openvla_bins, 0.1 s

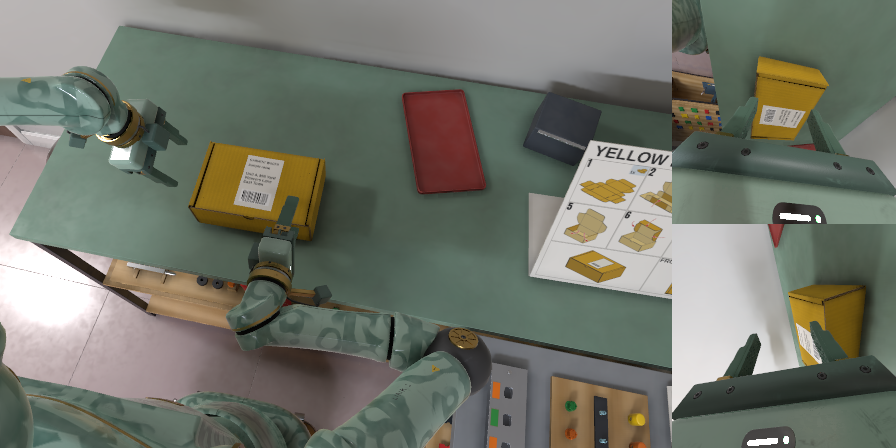R -78 -10 825, 18 -73 66, -6 66 75, 70. L -289 -113 835, 28 27 92, 14 -96 24, 70. Base. Camera 903, 0 -40 -92

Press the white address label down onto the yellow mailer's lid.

128 128 128 128 128 128 162 128 128 128 128 128 128 163 128 128 128
